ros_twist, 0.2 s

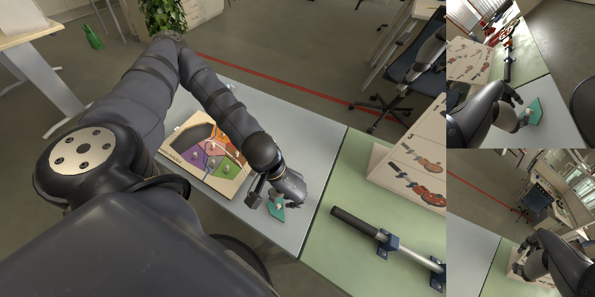R 611 13 331, 0 0 -100, 100 0 0, 12, tips 15 28 124, 16 66 126, 6 43 74, -10 40 66, -21 39 60. L 331 48 59, 0 0 -100, -43 91 0, 13, tips 15 -27 124, 15 -66 125, 7 -44 75, -10 -40 66, -21 -39 59. Base. Head 45 55. Camera 101 51 556, 40 41 -82, 71 -70 0

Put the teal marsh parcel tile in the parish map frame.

right_twist: {linear: {x: 0.000, y: 0.000, z: 0.000}, angular: {x: 0.00, y: 0.00, z: 0.00}}
right_gripper: {position: 0.012}
right_thumb: {thumb_x: 0.000, thumb_y: 0.000, thumb_z: 0.000}
right_index: {index_x: 0.000, index_y: 0.000, index_z: 0.000}
right_middle: {middle_x: 0.000, middle_y: 0.000, middle_z: 0.000}
right_ring: {ring_x: 0.000, ring_y: 0.000, ring_z: 0.000}
right_little: {little_x: 0.000, little_y: 0.000, little_z: 0.000}
left_twist: {linear: {x: 0.007, y: 0.000, z: -0.066}, angular: {x: 0.00, y: 0.00, z: 0.00}}
left_gripper: {position: 0.010}
left_thumb: {thumb_x: 0.000, thumb_y: -0.016, thumb_z: 0.000}
left_index: {index_x: 0.000, index_y: 0.014, index_z: 0.000}
left_middle: {middle_x: 0.000, middle_y: 0.000, middle_z: 0.000}
left_ring: {ring_x: 0.000, ring_y: 0.000, ring_z: 0.000}
left_little: {little_x: 0.000, little_y: 0.000, little_z: 0.000}
cmd_vel: {linear: {x: 0.000, y: 0.000}, angular: {z: 0.00}}
head: {pan: 0.00, tilt: 0.00}
